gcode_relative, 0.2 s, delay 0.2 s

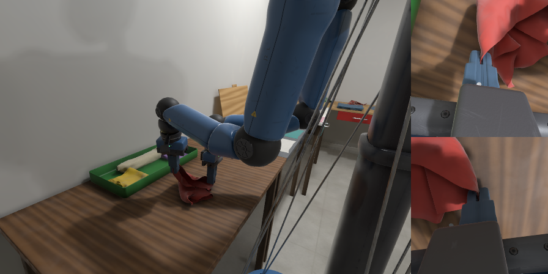R 368 -23 28, 0 4 -100, 14 -99 -4, 3. L 453 96 100, 4 -17 -98, -95 -31 2, 2. Base. Camera -2 626 456, 50 -80 -32, -84 -54 4

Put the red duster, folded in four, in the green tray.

T1 G91 G1 X1.7 Y-2.7 Z10.2 A0.1 B-0.2 C4.9 S4.9
T2 G91 G1 X0.0 Y0.0 Z0.0 A0.0 B0.0 C0.0 S3.7
